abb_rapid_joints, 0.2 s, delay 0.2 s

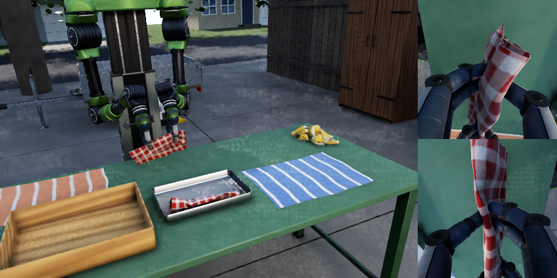R joints -26 -3 124 -13 -84 -153, 445 -54 123, -2 11 -99, -100 3 2, 0, tips 0 -8 144, 12 9 146, -12 9 146. L joints -28 -2 124 -17 -87 -156, 444 61 128, -2 0 -100, 100 0 -2, 0, tips 0 6 143, 12 -7 145, -12 -9 146. Torso joints 638. Base. Camera 1730 -272 673, -86 34 -39, 38 92 -5
T_ROB_R: MoveAbsJ [-26.1,-3.0,124.1,-12.9,-83.8,-152.8], vmax, fine, tool0;
T_ROB_R: g_MoveTo 0.1;
T_ROB_R: Set_thumb [0.0,-8.3,144.0];
T_ROB_R: Set_index [11.5,9.2,145.6];
T_ROB_R: Set_middle [-11.5,8.8,145.7];
T_ROB_L: MoveAbsJ [-28.3,-1.6,123.6,-17.5,-87.0,-156.2], vmax, fine, tool0;
T_ROB_L: g_MoveTo 0.0;
T_ROB_L: Set_thumb [0.0,6.3,142.8];
T_ROB_L: Set_index [11.5,-7.5,144.6];
T_ROB_L: Set_middle [-11.5,-8.9,145.7];
Set_torso [637.5];
Set_base [0.0,0.0,0.0];

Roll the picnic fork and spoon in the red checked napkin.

T_ROB_R: MoveAbsJ [-26.2,-3.1,124.2,-13.0,-83.8,-152.8], vmax, fine, tool0;
T_ROB_R: g_MoveTo 0.4;
T_ROB_R: Set_thumb [0.0,-7.8,144.2];
T_ROB_R: Set_index [11.5,8.2,144.8];
T_ROB_R: Set_middle [-11.5,8.6,144.9];
T_ROB_L: MoveAbsJ [-28.3,-1.7,123.8,-17.5,-87.1,-156.2], vmax, fine, tool0;
T_ROB_L: g_MoveTo 0.3;
T_ROB_L: Set_thumb [0.0,3.5,141.7];
T_ROB_L: Set_index [11.5,-4.7,143.5];
T_ROB_L: Set_middle [-11.5,-5.4,143.6];
Set_base [14.6,8.4,0.0];
